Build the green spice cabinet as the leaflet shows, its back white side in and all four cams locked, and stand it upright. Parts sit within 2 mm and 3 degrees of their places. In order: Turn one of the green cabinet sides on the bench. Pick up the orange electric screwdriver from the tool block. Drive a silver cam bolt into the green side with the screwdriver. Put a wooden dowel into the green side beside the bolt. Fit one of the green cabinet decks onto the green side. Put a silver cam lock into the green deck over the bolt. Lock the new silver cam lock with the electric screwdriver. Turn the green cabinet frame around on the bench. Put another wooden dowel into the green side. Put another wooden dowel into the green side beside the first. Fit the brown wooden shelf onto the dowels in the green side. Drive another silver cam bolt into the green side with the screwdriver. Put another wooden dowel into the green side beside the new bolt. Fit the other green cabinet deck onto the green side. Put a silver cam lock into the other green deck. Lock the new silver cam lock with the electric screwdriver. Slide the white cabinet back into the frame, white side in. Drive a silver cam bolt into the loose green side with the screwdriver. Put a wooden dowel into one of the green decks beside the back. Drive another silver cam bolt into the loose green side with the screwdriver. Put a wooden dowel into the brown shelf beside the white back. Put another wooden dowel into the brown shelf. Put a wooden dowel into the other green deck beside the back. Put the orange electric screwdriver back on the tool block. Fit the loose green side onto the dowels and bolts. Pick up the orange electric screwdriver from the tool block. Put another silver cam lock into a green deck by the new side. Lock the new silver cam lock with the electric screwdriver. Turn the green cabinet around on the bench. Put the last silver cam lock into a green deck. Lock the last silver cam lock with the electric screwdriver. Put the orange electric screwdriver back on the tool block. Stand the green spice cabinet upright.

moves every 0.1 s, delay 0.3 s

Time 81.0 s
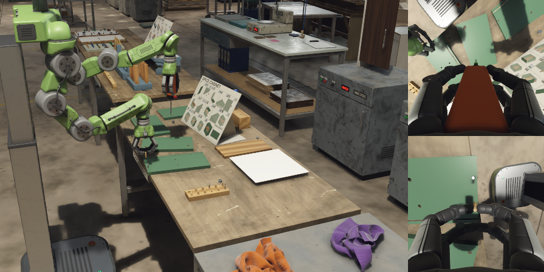C523 R426729753500600499403500475003t518490631i518508630m482506629r482494629e363679708 L455668804500600501527499596035t519525645i518474646m482475646r482526646e381627799

R499499500501500500500
hold
hold
hold
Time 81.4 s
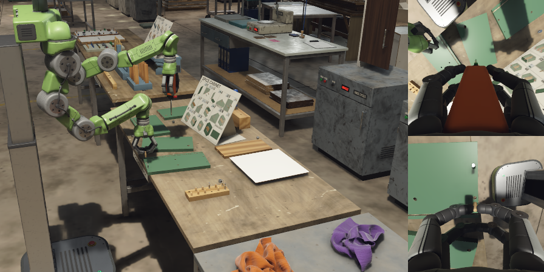C523 R425730756500600500403500475003t518490631i518508630m482506629r482494629e365680710 L455668804500600500527499596035t519525645i518474646m482475646r482526646e381627799

R499500499 L498499499
R500500498 L498499498
hold
hold
L499498500
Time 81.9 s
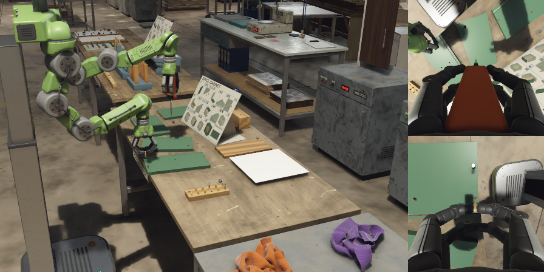C523 R425730756500600500403500475003t518490631i518508630m482506629r482494629e364680709 L455668804500600500527499596035t519525645i518474646m482475646r482526646e381627799

hold
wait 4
R499503500
R499507500499500500500
R499510500499500501500
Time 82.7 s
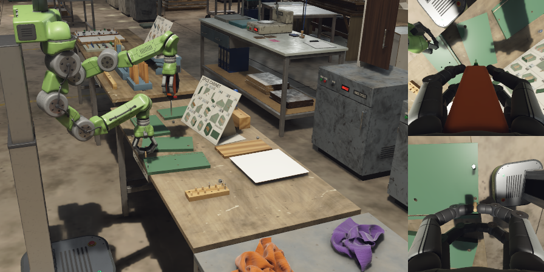C523 R425730755500600500403500475003t518490631i518508630m482506629r482494629e364680709 L455668804500600500527499596035t519525645i518474646m482475646r482526646e381627799

R499512500
R500511500500500501500
R499509500
hold
